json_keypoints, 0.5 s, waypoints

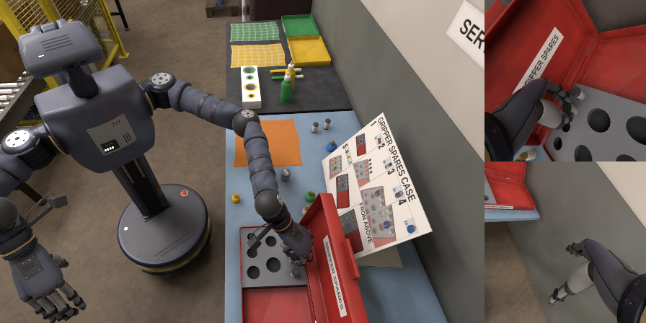R 515 -250 239, 0 0 -100, 100 0 0, 96, tips 15 -12 123, 21 106 124, 4 106 125, -13 107 122, -28 104 102. L 746 252 64, 0 0 -100, -94 -33 0, 16, tips 15 -30 124, 24 -61 125, 6 -62 125, -10 -43 56, -22 -42 51. Base. Camera 897 -18 880, -52 35 -78, 60 80 -4
{"right": {"points": [514.7, -250.1, 358.9, 456.6, -250.0, 239.0, 572.6, -250.0, 238.9], "thumb": [14.9, -12.0, 123.1], "index": [21.1, 105.6, 124.2], "middle": [3.9, 106.3, 125.3], "ring": [-12.5, 106.7, 121.6], "little": [-28.1, 104.4, 102.2]}, "left": {"points": [745.2, 251.6, 183.9, 728.3, 245.8, 63.8, 762.7, 257.8, 63.9], "thumb": [15.5, -30.0, 124.5], "index": [24.1, -61.2, 124.8], "middle": [6.3, -61.7, 125.3], "ring": [-9.9, -43.2, 55.7], "little": [-21.7, -41.7, 50.8]}, "base": [0.0, 0.0, 0.000]}

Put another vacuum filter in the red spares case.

{"left": {"points": [745.0, 252.3, 178.6, 735.2, 249.0, 58.6, 755.6, 256.1, 58.7], "thumb": [15.9, -40.1, 122.0], "index": [23.1, -58.0, 124.1], "middle": [6.1, -55.1, 122.9], "ring": [-10.3, -42.8, 55.6], "little": [-21.0, -40.8, 51.5]}, "base": [0.0, 0.0, -0.001]}
